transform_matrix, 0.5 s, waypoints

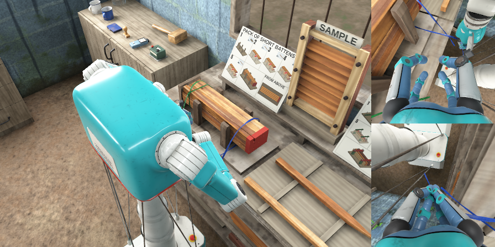R 225 -58 828, -17 -1 -98, 77 -63 -13, 0, tips 0 -6 125, 5 0 127, 0 6 128, -5 0 127. L 306 107 971, 26 -66 -70, -49 -72 50, 36, tips 0 25 123, 24 0 123, 0 -25 123, -25 0 123. Base. Camera -320 -792 2093, 40 58 -71, 79 -62 -6
right matrix: 0.618 0.767 -0.172 0.225 0.778 -0.629 -0.011 -0.058 -0.117 -0.127 -0.985 0.828; gripper: 0.000; thumb: 0.000 -0.006 0.125; index: 0.005 0.000 0.127; middle: 0.000 0.006 0.128; ring: -0.005 0.000 0.127
left matrix: 0.833 -0.489 0.260 0.306 -0.214 -0.717 -0.663 0.107 0.510 0.497 -0.702 0.971; gripper: 0.036; thumb: 0.000 0.025 0.123; index: 0.024 0.000 0.123; middle: 0.000 -0.025 0.123; ring: -0.025 0.000 0.123
base: 0.000 0.000 0.000

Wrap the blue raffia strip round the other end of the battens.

right matrix: 0.269 0.944 -0.190 0.235 0.952 -0.291 -0.098 -0.064 -0.148 -0.154 -0.977 0.908; thumb: 0.000 0.012 0.114; index: -0.025 0.000 0.110; middle: 0.000 -0.025 0.110; ring: 0.025 0.000 0.110
left matrix: 0.833 -0.489 0.260 0.306 -0.214 -0.717 -0.663 0.107 0.511 0.496 -0.702 0.971; thumb: 0.000 0.024 0.122; index: 0.025 0.000 0.123
